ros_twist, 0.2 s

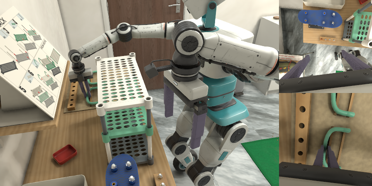R 598 -369 29, -8 2 -100, -97 23 9, 13. L 439 400 345, 0 0 -100, 0 -100 0, 128. Base. Camera 709 802 786, -29 -78 -56, -92 39 -5

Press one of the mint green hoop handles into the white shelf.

right_twist: {linear: {x: -0.001, y: 0.002, z: 0.112}, angular: {x: 0.01, y: -0.02, z: 0.00}}
right_gripper: {position: 0.000}
left_twist: {linear: {x: 0.000, y: 0.000, z: 0.000}, angular: {x: 0.00, y: 0.00, z: 0.00}}
left_gripper: {position: 0.128}
cmd_vel: {linear: {x: 0.000, y: 0.000}, angular: {z: 0.00}}
